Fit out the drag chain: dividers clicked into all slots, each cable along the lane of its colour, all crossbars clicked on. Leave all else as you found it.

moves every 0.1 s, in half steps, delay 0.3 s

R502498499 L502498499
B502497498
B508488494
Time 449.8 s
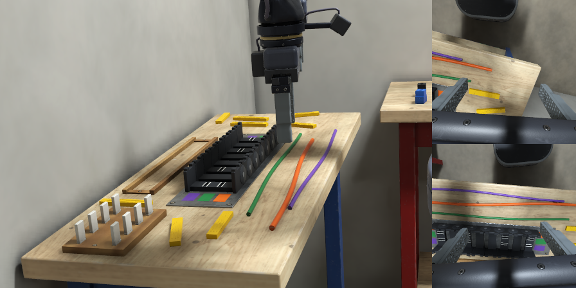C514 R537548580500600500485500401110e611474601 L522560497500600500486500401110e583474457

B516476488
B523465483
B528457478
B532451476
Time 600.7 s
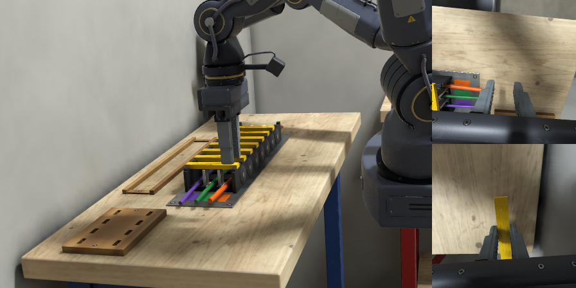C514 R501592722500600500402500522017e555511669 L500577521500600500469500405029e562475499

R527498384495428504500
R526500389497428502500
R524500391498428504500
R526498389496428505500
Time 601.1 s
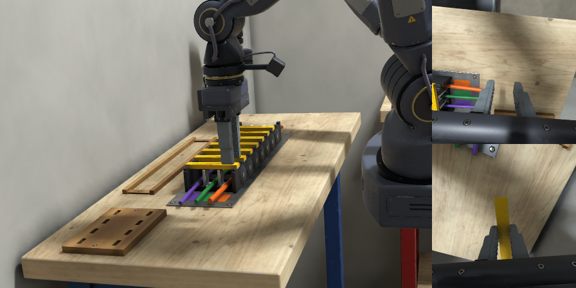C514 R506585700497600498402496481017e565493659 L500577521500600500469500405029e562475499

R528498385495428504500
R527500381497432502500
R527502384498438504500
R524506401498452504500
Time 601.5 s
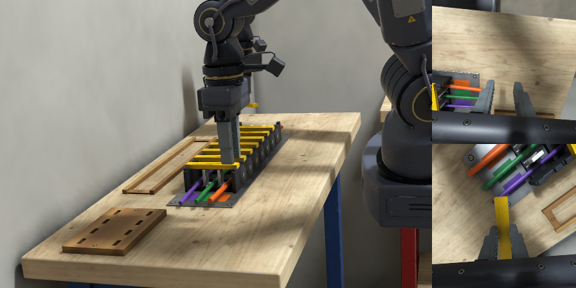C514 R511585676496600494426493433017e575484654 L500577521500600500469500405029e562475499

R519508430497472502500
R509506465497488500500
R503502488
hold
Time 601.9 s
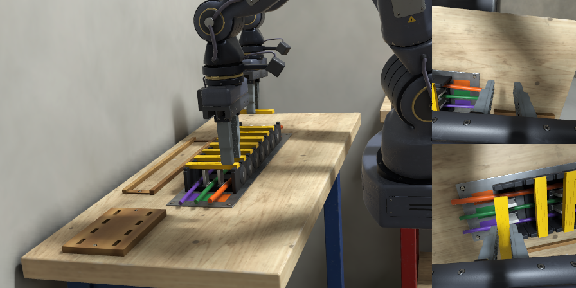C514 R517586652496600491464491407017e581479650 L500577521500600500469500405029e562475499

hold
hold
hold
R502498503
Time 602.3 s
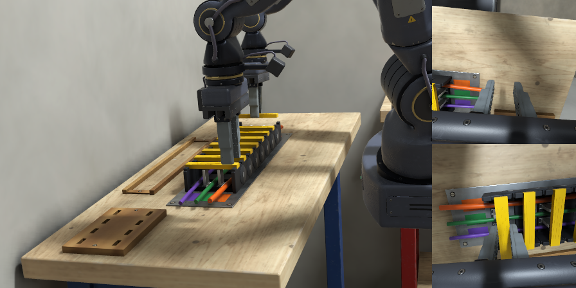C514 R518587647497599490469489405017e581479650 L500577521500600500469500405029e562475499

R502500503
hold
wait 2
R501506502
R501514502
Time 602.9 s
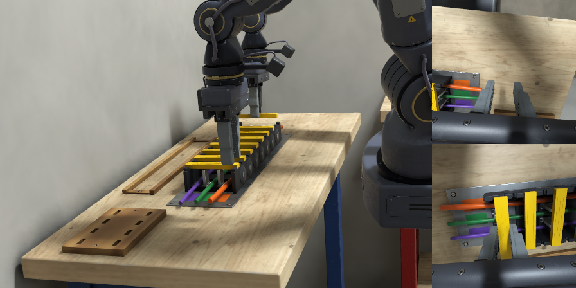C514 R518587647497599490469489406017e581479650 L500577521500600500469500405029e562475499

R501516502
R503512500
R504508502
R504506505503500500500
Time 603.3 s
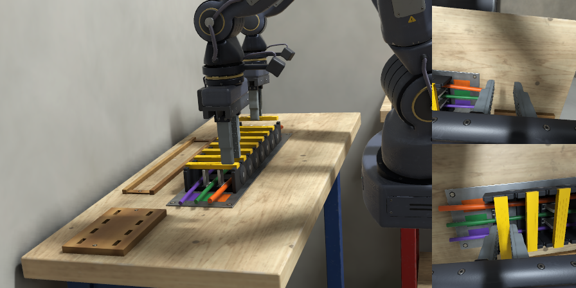C514 R518589648497599490469489405017e579480650 L500577521500600500469500405029e562475499

R502506503512500496500
R503508500520500493500
R500514500515500496500
R502522499
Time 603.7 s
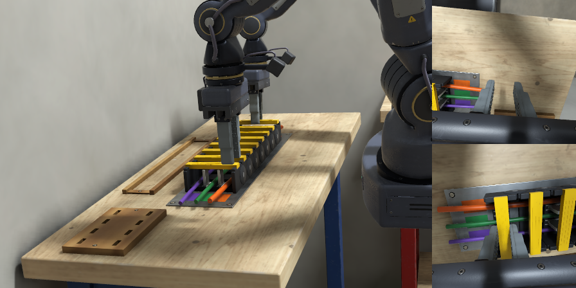C514 R518591648497600492469491405017e578480650 L500577521500600500469500405029e562475499

R503524500
R501520502
R501508502
R501498502
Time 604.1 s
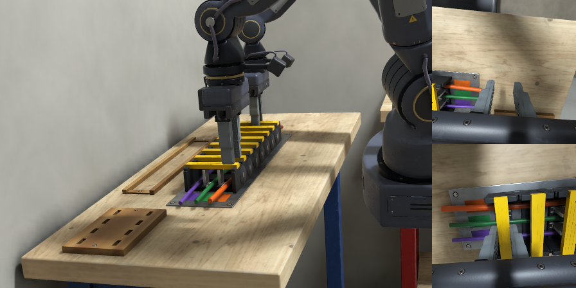C514 R518592648500600500469500405017e575480646 L500577520500600500469500405029e562475499

R500496500
hold
R500494500
hold
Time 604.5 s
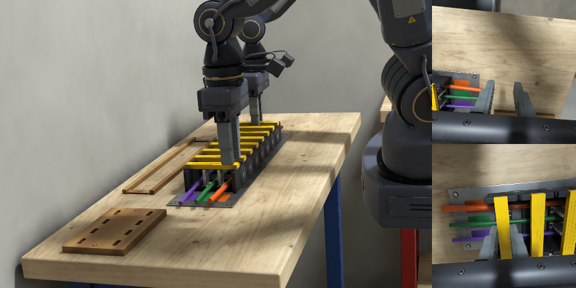C514 R518592648500600500469500405017e576480646 L500577521500600500469500405029e562475499

R500494500500500500512
hold
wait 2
R503496500
hold
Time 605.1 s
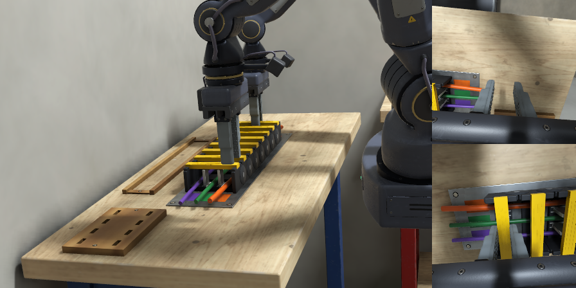C514 R518592648500600500469500405017e576480646 L500577521500600500469500405029e562475499

R503496500
R504474499
R511448501
R542432506
R573430510
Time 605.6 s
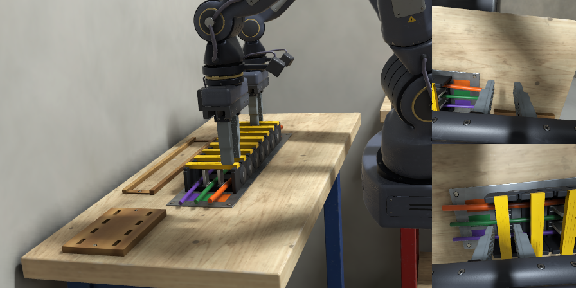C514 R518591648500600500469500405029e576480646 L500577521500600500469500405029e562475499

R579448510
R563470510
R535486506
R512496503
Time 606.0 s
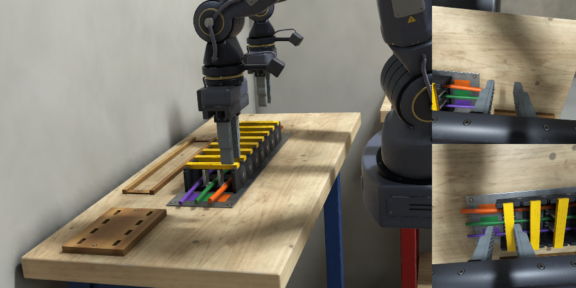C514 R526578649500600500469500405029e591475647 L500577521500600500469500405029e562475499

R503500500
hold
hold
hold
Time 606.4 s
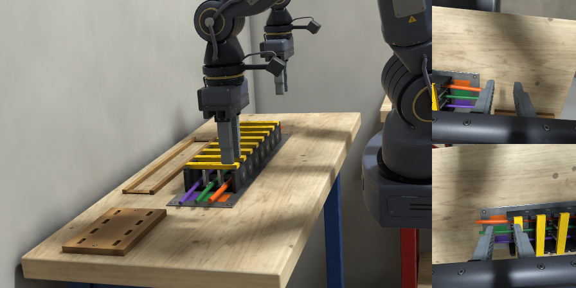C514 R534574651500600500469500405029e601473648 L500577521500600500469500405029e562475499

hold
hold
hold
hold
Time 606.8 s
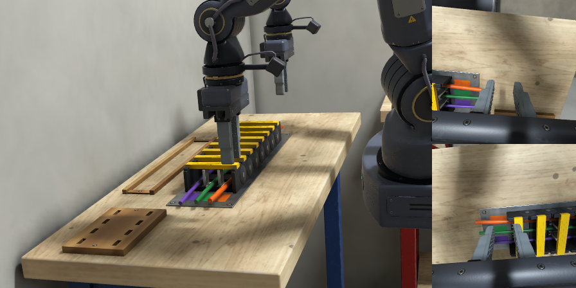C514 R535574651500600500469500405029e601473648 L500577521500600500469500405029e562475499

hold
hold
hold
hold
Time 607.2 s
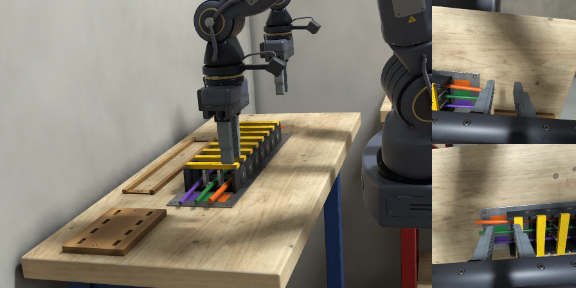C514 R534574651500600500469500405029e600473648 L500577521500600500469500405029e562475499

done
